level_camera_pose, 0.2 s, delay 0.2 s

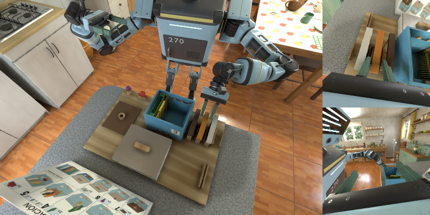R -194 364 641, 92 7 -39, -38 -16 -91, 110. L 198 631 368, -26 75 -61, -92 0 40, 32. Base. Camera 743, -2 84 55, 100 2 0
R452591410592507461462484409110 L549658342474575439408500540032 B500500500

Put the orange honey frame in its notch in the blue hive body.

L549658342474575439408500540000
